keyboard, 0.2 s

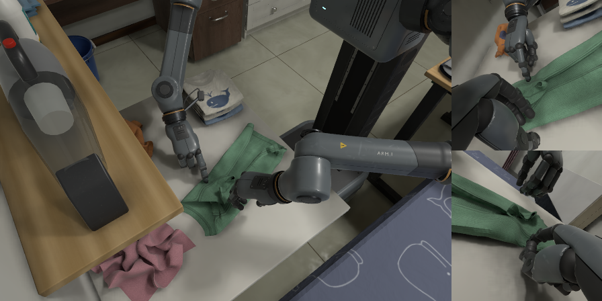R -87 755 479, 8 98 -18, 35 -19 -92, 0, tips 35 78 94, 30 110 121, 6 40 65, -13 37 59. L 67 695 344, 1 100 1, 91 0 -41, 20, tips 16 -28 124, 25 -65 125, 6 -65 125, -14 -65 121. Base. Camera 1496, 0 82 57, 100 0 0

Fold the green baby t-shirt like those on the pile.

L> a3 r1 w3 e1 index 0 1 0 ring 0 1 0
